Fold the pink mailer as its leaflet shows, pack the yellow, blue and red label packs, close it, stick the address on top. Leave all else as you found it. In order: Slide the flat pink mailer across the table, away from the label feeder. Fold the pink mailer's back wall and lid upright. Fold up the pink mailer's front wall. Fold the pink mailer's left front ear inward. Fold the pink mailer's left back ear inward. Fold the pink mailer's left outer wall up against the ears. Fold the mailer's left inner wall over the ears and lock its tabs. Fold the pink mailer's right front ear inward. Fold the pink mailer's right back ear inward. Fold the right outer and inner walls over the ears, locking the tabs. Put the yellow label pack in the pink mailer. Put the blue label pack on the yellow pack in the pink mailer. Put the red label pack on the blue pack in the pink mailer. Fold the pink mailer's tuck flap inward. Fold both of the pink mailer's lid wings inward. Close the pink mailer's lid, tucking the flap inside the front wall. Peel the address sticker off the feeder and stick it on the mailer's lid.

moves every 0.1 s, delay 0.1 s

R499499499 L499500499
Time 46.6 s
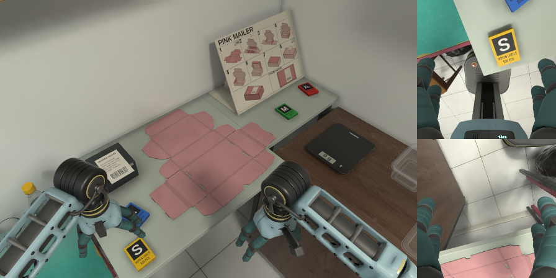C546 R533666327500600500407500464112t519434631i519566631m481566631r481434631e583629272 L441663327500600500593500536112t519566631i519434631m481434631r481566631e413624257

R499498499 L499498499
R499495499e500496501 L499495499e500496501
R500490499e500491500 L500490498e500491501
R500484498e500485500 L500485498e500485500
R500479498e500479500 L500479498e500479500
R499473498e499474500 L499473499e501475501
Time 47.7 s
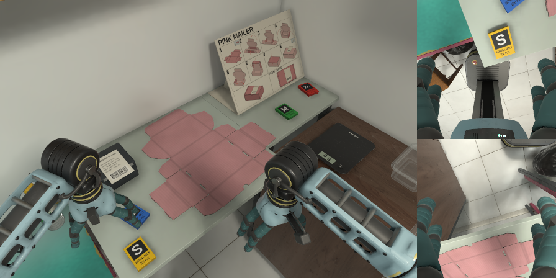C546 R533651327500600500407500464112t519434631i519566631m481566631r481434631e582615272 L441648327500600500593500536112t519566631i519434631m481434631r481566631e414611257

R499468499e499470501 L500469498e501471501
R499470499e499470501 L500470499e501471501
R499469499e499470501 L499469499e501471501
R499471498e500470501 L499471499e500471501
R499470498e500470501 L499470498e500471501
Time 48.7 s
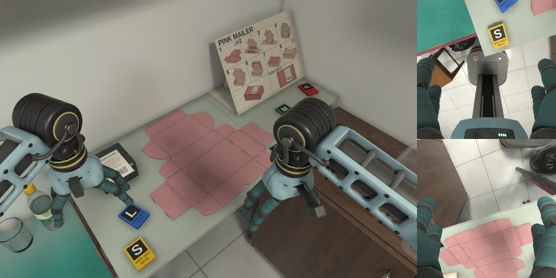C546 R533628327500600500407500464112t519434631i519566631m481566631r481434631e582593272 L441625327500600500593500536112t519566631i519434631m481434631r481566631e414588257

R499469498e499469501 L499469498e500470501
R499469498e499470500 L499469498e501470500
R499469498e499470501 L499469498e501471500
R499470499e499470501 L499470498e501471501
R500470499e499470501 L499470498e500472501
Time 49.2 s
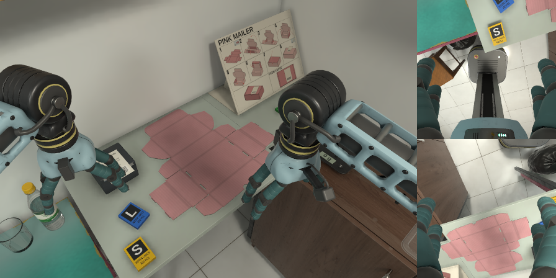C546 R533617327500600500407500464112t519434631i519566631m481566631r481434631e582581272 L441614327500600500593500536112t519566631i519434631m481434631r481566631e414576257

R500471499e500471501 L499472498e500472501
R500470498e500471501 L499471499e500472501
R499470498e500471501 L500471499e500471501
R499470498e500470501 L500470498e500471501
R499471498e500470501 L500471498e500471501
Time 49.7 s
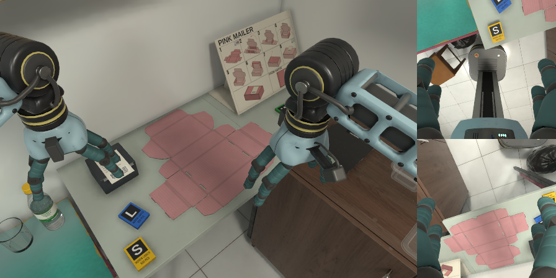C546 R533605327500600500407500464112t519434631i519566631m481566631r481434631e582570272 L441602327500600500593500536112t519566631i519434631m481434631r481566631e414565257

R499474499e501472501 L499474498e499471500
R499479499e501476501 L499479498e498474500
R499485499e501482501 L499485498e499481500
R500491498
hold
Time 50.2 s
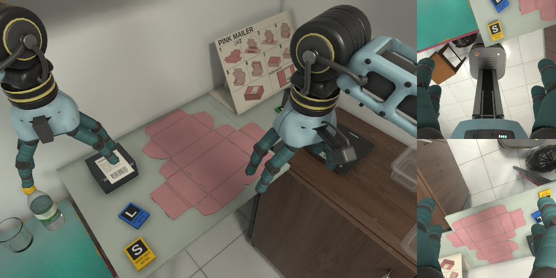C546 R533596327500600500407500464112t519434631i519566631m481566631r481434631e583559272 L441593327500600500593500536112t519566631i519434631m481434631r481566631e413554257

hold
hold
hold
R499520498t500511500i500490500m500490500r500510500 L499518489t500489500i500511500m500511500r500489500
R499542498t500512500i500488500m500488500r500512500 L498538480t500488500i500512500m500512500r500488500
R499561498t500511500i500489500m500489500r500511500 L498554472t500489500i500511500m500511500r500489500
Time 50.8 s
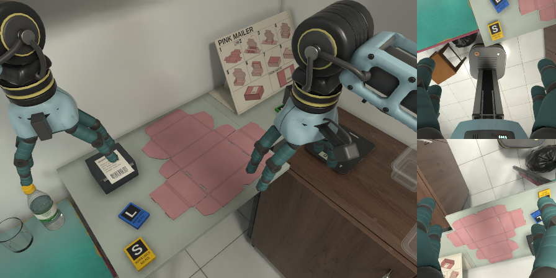C546 R533596327500600500407500464112t519436631i519564631m481564631r481436631e583559272 L441593327500600500593500536112t519564631i519436631m481436631r481564631e413553257

R499568498t500510499i500490499m500490499r500510499 L497560468t500489499i500510499m500510499r500489499e472495481
R499570498t500511500i500489500m500489500r500511500 L498562467t500489500i500511500m500511500r500489500e476497484
R499571498t500511500i500489500m500489500r500511500 L498563467t500488500i500511500m500511500r500489500e480499487
R499571497t500512500i500489500m500489500r500512500 L498563467t500488500i500512500m500512500r500488500e477505493
R499568498t500512500i500489500m500489500r500511500 L498560468t500488500i500511500m500511500r500488500e477510498
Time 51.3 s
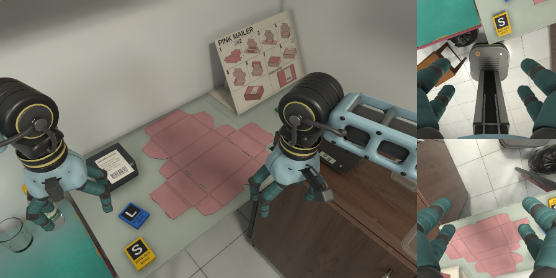C546 R533622327500600499407500464075t519455631i519547631m481547631r481453631e588566275 L441616316500600500593500537075t519545631i519453631m481453631r481547631e403551250

R499549497t500511500i500489500m500489500r500511500 L498544476t500488500i500511500m500511500r500489500e482510501
R499528497t500512500i500488500m500488500r500511500 Lt500488500i500512500m500512500r500488500
Rt500511500i500488500m500488500r500512500 L499509492t500489500i500512500m500512500r500488500
Rt500505500i500489500m500489500r500511500 Lt500495500i500511500m500511500r500489500
Rt500504500i500494500m500494500r500506500 Lt500496500i500505500m500505500r500494500
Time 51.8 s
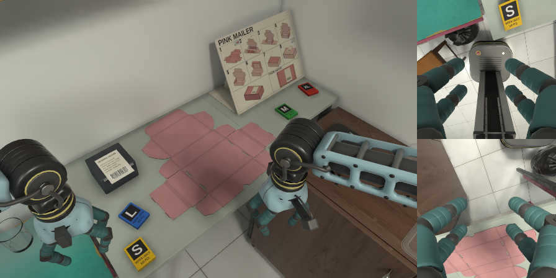C546 R533640327500600500407500464042t519473631i519531632m481531632r481469632e590570278 L440632308500600500593500536041t519527631i519469631m481469631r481530631e397554249

R499499499i500498499m500498499r500502499 Li500502499m500502499r500498499
Rt500506499i500493498m500493498r500507498 Lt500494499i500506498m500506498r500494498
Rt500501500i500498500m500498500r500502500 Lt500499500i500502500m500502500r500499500
Lt500501500
Lr500501501
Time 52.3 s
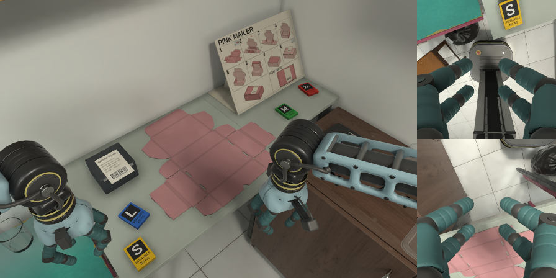C546 R533640327500600500407500464029t519478631i519523631m481523631r481477631e590570278 L440632308500600500593500536029t519522631i519477631m481477631r481523631e396554249

hold
R499499497 L499499498
hold
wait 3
R500499499
B500496502
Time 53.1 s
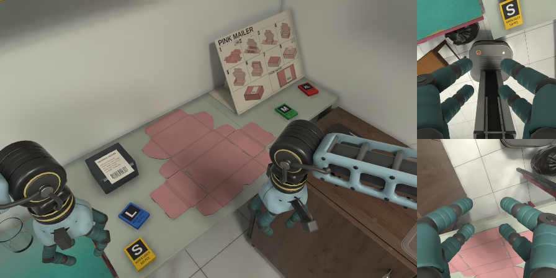C546 R532640326500600500407500464030t519477631i519523631m481523631r481477631e590570278 L440632308500600500593500536031t519523631i519476631m481476631r481523631e396554249

B500489506
B500481512
B501473516
B501465520
B501458524
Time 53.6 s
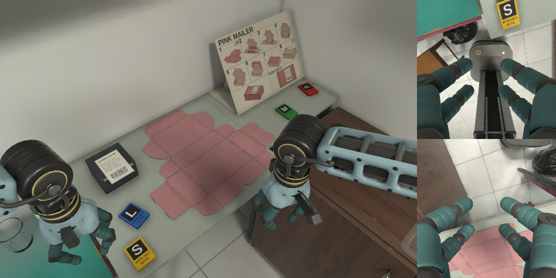C546 R535640330500600500408500461030t519477631i519523631m481523631r481477631e595570284 L443632308500600500592500539031t519523631i519476631m481476631r481523631e402554249

B502453528
B502448531
B502443534
B503439536
B503437538
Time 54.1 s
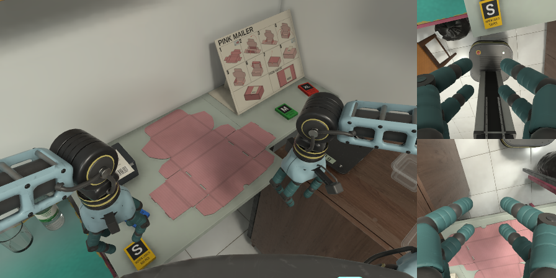C546 R547640345500600500412500452030t519477631i519523631m481523631r481477631e610570305 L458632314500600500587500549031t519523631i519476631m481476631r481523631e422554251

B503435538
B503435538
B503436538
B503437537
B503440536
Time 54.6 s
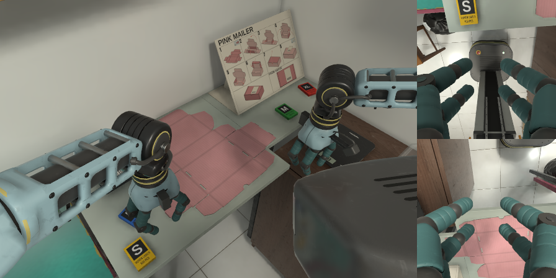C546 R559640368500600500420500440030t519477631i519523631m481523631r481477631e627570336 L476632324500600500580500560031t519523631i519476631m481476631r481523631e449554256

B502444534
B502448531
B501453527
B501460523
B501468519
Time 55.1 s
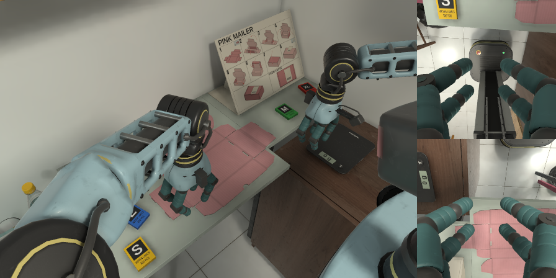C546 R567640387500600500428500431030t519477631i519523631m481523631r481477631e639570364 L489632335500600500572500569031t519523631i519476631m481476631r481523631e471554263

B501475515
B501482511
B500490506
hold
hold
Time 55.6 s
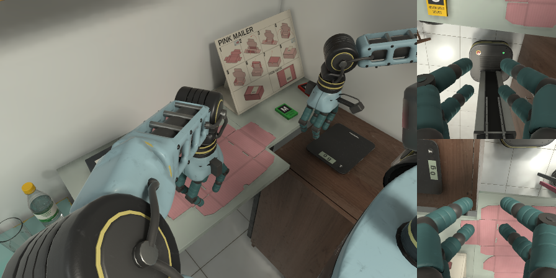C546 R570640396500600500431500428030t519477631i519523631m481523631r481477631e642570376 L494632339500600500569500573031t519523631i519476631m481476631r481523631e479554267

hold
hold
hold
hold
R498499497499500502500
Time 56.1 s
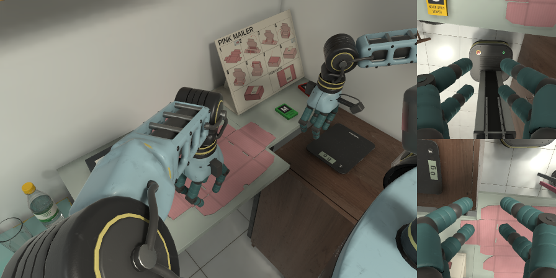C546 R570640396500600500431500428030t519477631i519523631m481523631r481477631e642570376 L494632339500600500569500573031t519523631i519476631m481476631r481523631e480554267

R490499494496500507500e502504502
R479499491492499515500e504508502
R465497490487500524500e506513504
R451491491483501535500e509519505
R438480495481503545500e511526507
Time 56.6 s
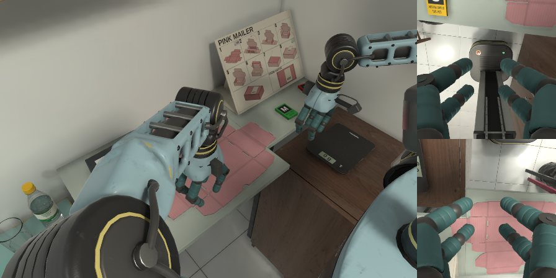C546 R564640394488599493432487428030t519477631i519523631m481523631r481477631e643572377 L494632339500600500569500573031t519523631i519476631m481476631r481523631e480554267

R428466504481508555500e511532509
R424451521482515562500e512538510
R428439544484525566500e509543512
R440435573486536566500e507548513
R458443601487548560500e502551515
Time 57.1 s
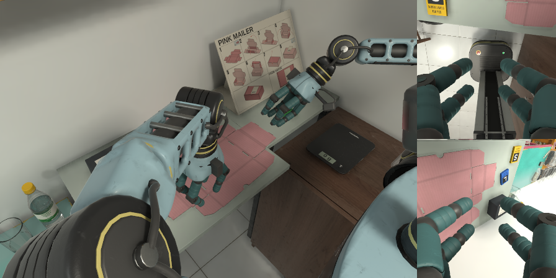C546 R537627396427564475455429446030t519477631i519523631m481523631r481477631e647584380 L494632339500600500569500573031t519523631i519476631m481476631r481523631e480554267

R480467624486559549500e496553517
R502504635482566533500e489552519
R519549630476569514500e482552520
R529594609469566494500e475550522
R534625575461557477500
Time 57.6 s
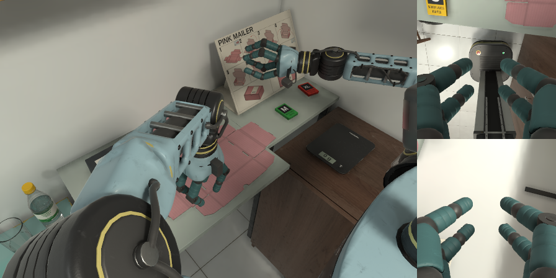C546 R528618447410510542485402491030t519477631i519523631m481523631r481477631e644606388 L494632339500600500569500573031t519523631i519476631m481476631r481523631e480554267

R530625540454542471500
R522601511451527476500
R511571491452515485500
R500546479454507493500
R491529472457501499500
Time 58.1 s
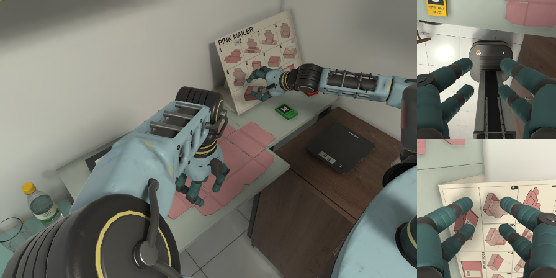C546 R538659462446563555468423556030t519477631i519523631m481523631r481477631e633617394 L494632339500600500569500573031t519523631i519476631m481476631r481523631e480554267

R484516470460496505500
R481506471465494509500
R480498473470493511500
R482493476476494511500
R485491481481494510500
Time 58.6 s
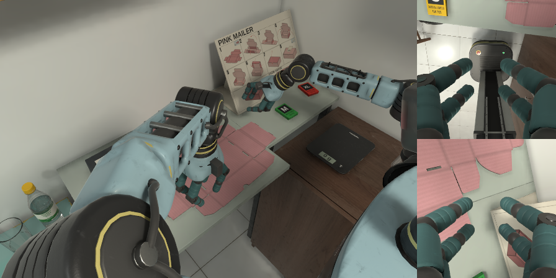C546 R533665451441578520468454583030t519477631i519523631m481523631r481477631e628620395 L494632339500600500569500573031t519523631i519476631m481476631r481523631e480554267

R489492485487496508500
R493494491492497505500
hold
hold
hold
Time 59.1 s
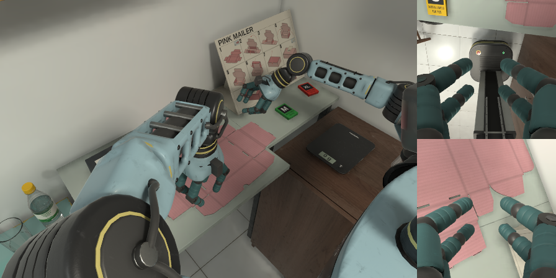C546 R528662446433574502467467588030t519477631i519523631m481523631r481477631e625622396 L494632339500600500569500573031t519523631i519476631m481476631r481523631e480554267

hold
L501500499
L505501502502501497500
L515503510506502491500e495505503
L527505520512504483500e491509504
L539504532519505475500e487513505
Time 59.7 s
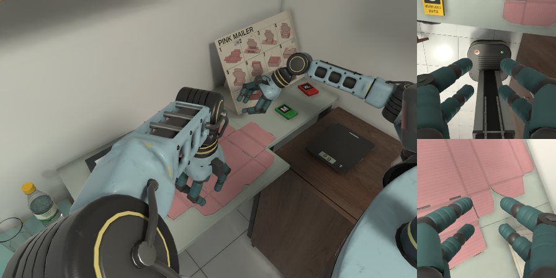C546 R528662446433574502467467588030t519477631i519523631m481523631r481477631e625623396 L496632340503600501569497572031t519523631i519476631m481476631r481523631e479554268

L549499544526504468500e482519506
L553489555533501463500e477524506
L549477565539496460500e474530506
L535464572544488460500e472535505
L512456577547477462500e471539503
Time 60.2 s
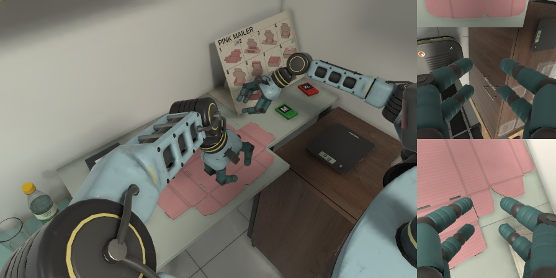C546 R528662446433574502467467588030t519477631i519523631m481523631r481477631e625622396 L514631359541586532561449560031t519523631i519477631m481477631r481523631e473561270

L482454576546465466500e470544502
L449461572541454472500e471548503
L421474566532444477500e475552507
L402496559520438482500e481558517
L395523548504435485500e488564526
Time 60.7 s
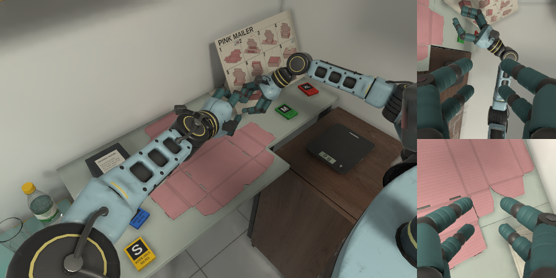C546 R528662446433574502467467588030t519477631i519523631m481523631r481477631e625622396 L504613392533528590505404528031t519523631i519477631m481477631r481523631e462580273

L401554531487437486500e495568531
L418582509471444485500e502567532
L443600487460455484500e507564529
L469603471455467482500e511558525
L490593463457478482500e512548520
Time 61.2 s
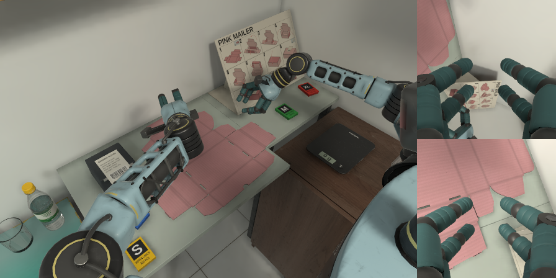C546 R528662446433574502467467588030t519477631i519523631m481523631r481477631e625622396 L471633402474543587468412534031t519523631i519477631m481477631r481523631e461599281

L504575463463487483500e511538514
L509553470472493487500e510526512
L508531480
L505515489491499496500
hold
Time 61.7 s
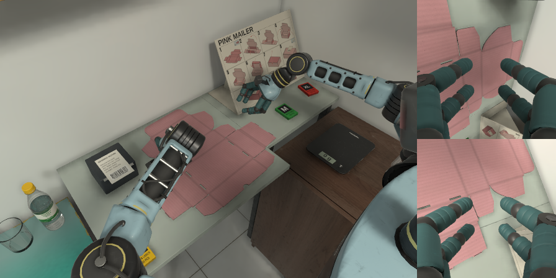C546 R528662446433574502467467588030t519477631i519523631m481523631r481477631e625622396 L470662389473581553443443559031t519523631i519477631m481477631r481523631e464613286

hold
hold
hold
R495512506 L493512504
R489524514 L485524511
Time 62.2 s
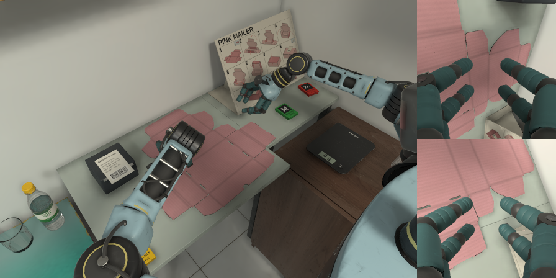C546 R528662446433574502467467588030t519477631i519523631m481523631r481477631e625623396 L470663388474583550442445561031t519523631i519477631m481477631r481523631e464614287

R484535521 L478535516
R481539525 L474539519500499500500
R481540526 L474540518
R482537524 L475538517
R487527516 L482527511
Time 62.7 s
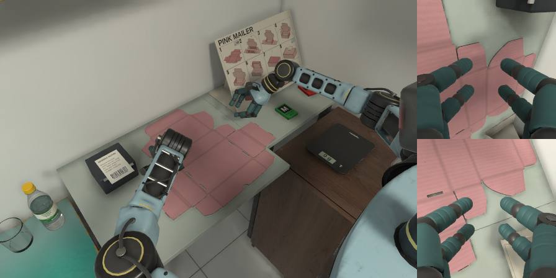C546 R521677456433574501466468588030t519477631i519523631m481523631r481477631e609630397 L461678396474583549441446561031t519523631i519477631m481477631r481523631e470621293

R492515508
L496506501
R500501499 L499501499
hold
hold
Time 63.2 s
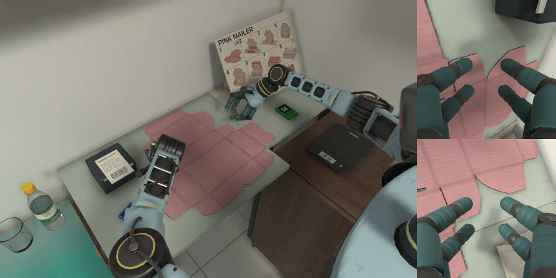C546 R519681458433574502466467588030t519477631i519523631m481523631r481477631e604632397 L458682398474583549442446560031t519523631i519477631m481477631r481523631e472622294

R500508498 L501508499
R500515497 L502516499
R500520495 L503521498
R500520494 L504520498
R501516494 L504516498
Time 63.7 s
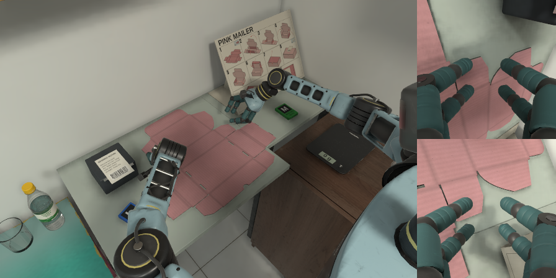C546 R519686458433574502467467588030t519477631i519523631m481523631r481477631e603633397 L459687398474583549442446560031t519523631i519477631m481477631r481523631e474624295

R500511493 L505512498
R500506492 L506506498
R501503490 L508503497
R504502487 L509501494500501499500
R508501484499501499500 L511500488499501499500
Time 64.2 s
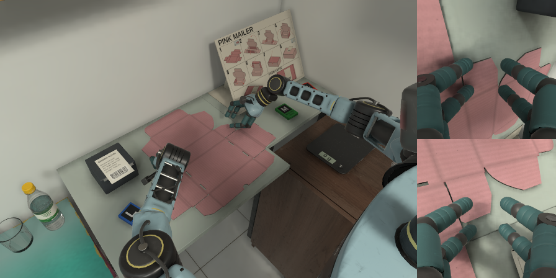C546 R520690456433574502467467588030t519477631i519523631m481523631r481480630e604635396 L461691398474583549442446560030t519523631i519477631m481477631r481523631e475626296

R516501476497501498500r500495501e529495498 L516500478498501498500
R523501466496501497500r500493502 L521500468497501497500
R528501455494501495500 L524500459496502496500
R529501447493502494500r500491502 L525500453495502495500
R525502443492502493500 L520500450495502495500i500497500e476497468
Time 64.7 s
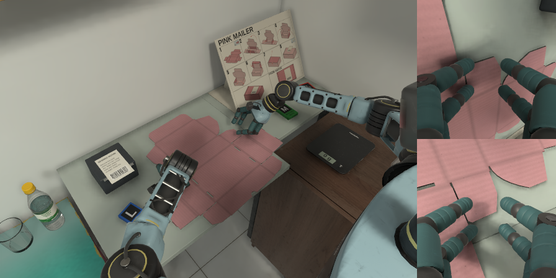C546 R528690443436577501467472590030t519477631i519523631m481523631r481481630e621632394 L469691386477585547441450563029t519523631i519479631m481477631r481523631e467627287

R519502443491502493500r500490502 L515501450494502495500
R511503446491502493500 L506501453494503495500
R503503451491502493500r500491502 L498502457493503494500i500497501
R496503458492502494500r500490502 L491501464494503495500i500496501
R491503465493501495500 L487501471495502495500
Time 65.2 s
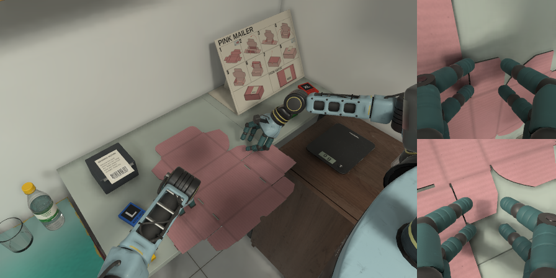C546 R532690424443582495469485594030t519477631i519523631m481523631r481479631e630627393 L472691369484590541440458568028t519523631i519479630m481477631r481523631e460625274

R490503474495501496500r500490502 L487501479496501496500i500495502
R491503482496501497500r500490502 L489501486497501497500
R494502488r500489502 L493501491i500496501
hold
hold
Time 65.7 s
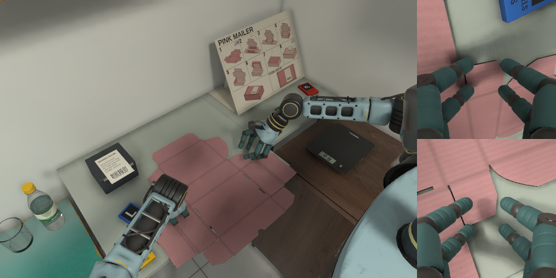C546 R530691418447584491469491595030t519477631i519523631m481523631r481477631e628628393 L469691364488592538440463571030t519523631i519478631m481477631r481523631e458624270

Li500495501
hold
L499500499
R499499500499501501500 L501498499
R500487506493505501500 L511486496500500502500i500494501
R500475514485511502500 L525475492500499503500
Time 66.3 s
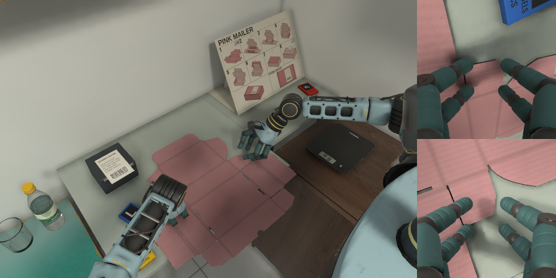C546 R530691417447584490470492595030t519477631i519523631m481523631r481475631e628628393 L469691363488592538440463571031t519523631i519477631m481477631r481523631e458624269

R498473519476518502500r500498501 L545475486500499505500i500498501
R495481520469523503500r500506499 L562484480500498506500i500503500
R492490520464526503500r500508499 L573493477500497507500
R490496519462527504500 L577498476500497507500
R490498519462528503500r500504499 L579500475500497507500i500502499
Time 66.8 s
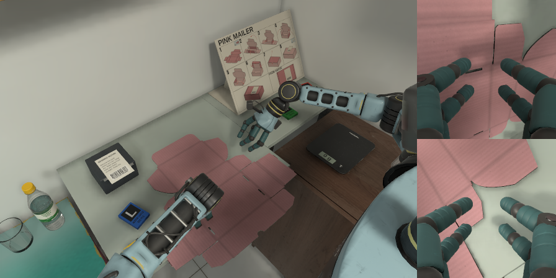C546 R528683425439575474498531595030t519477631i519523631m481523631r481475632e622630394 L491685357480591537441458569032t519523631i519476632m481477631r481523631e459624274

R490499518462528503500 L579501475500497507500e526511541
R490499518462528503500 L576503475500497507500
R489501517462528503500 L570507477500498506500
R485508518464526503500 L550514483
R481515517468524503500 L530520489500499502500
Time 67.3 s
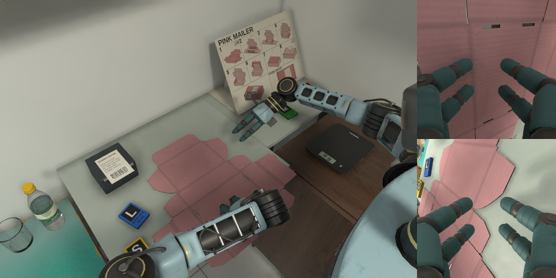C546 R524683432427559465524570567030t519477631i519523631m481523631r481477631e615635395 L517686349471589536443454568030t519523631i519477631m481477631r481523631e468628286

R483514512478517502500 L513524495
R489509506488510501500 L504525497
R496504501 L501518498
L501511498
hold
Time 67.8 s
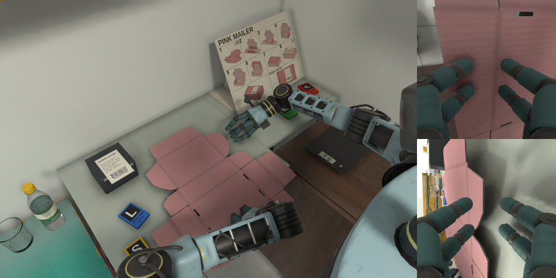C546 R519687436419548466533585542030t519477631i519523631m481523631r481477631e605639394 L522695348470588536443453567030t519523631i519477631m481477631r481523631e473633290

hold
hold
hold
R481501484498501499500e497501499
R464503471497502499500e494504498 L500497499
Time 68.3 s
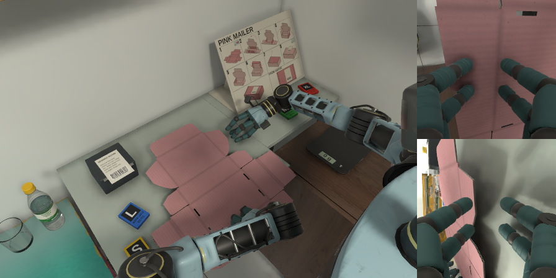C546 R519687436419549466533584542030t519477631i519523631m481523631r481477631e605639394 L522695348470588536443453567030t519523631i519477631m481477631r481523631e473633290

R454503463497502499500 L499486500
R458501465 L495475504500500501500
R471499475 L484471517502500502500
L472473531504500504500
R494499493 L460478544507500506500
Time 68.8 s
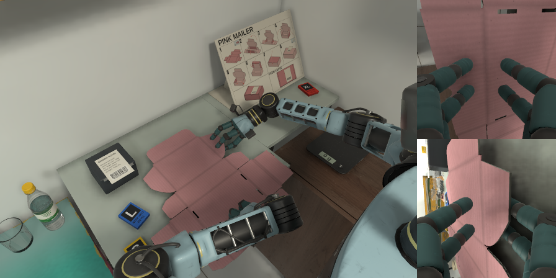C546 R504688425419549466535585539030t519477631i519523631m481523631r481477631e603641393 L519688351469588537443452567030t519523631i519477631m481477631r481523631e472630291

L454484550508500507500
L458496546509500507500
L466508536509500507500
L478520523509500506500
R501498498 L487524513507501505500
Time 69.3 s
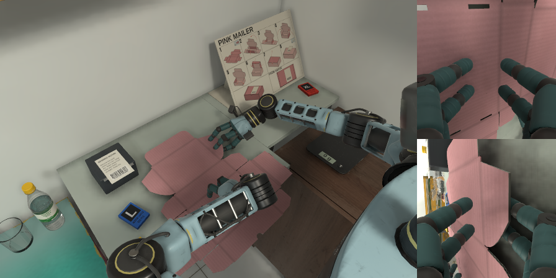C546 R503688424419548466535585539030t519477631i519523631m481523631r481477631e603641392 L504686368462581544448441562030t519523631i519477631m481477631r481523631e471625291

R502493496505496502500 L494520505505501504500
R503486494512491505500
R507478489521483509500 L499506499502500501500
R510471485528476513500i500498499 Li500498501
R514466480533471516500m500499499 Lm500496501
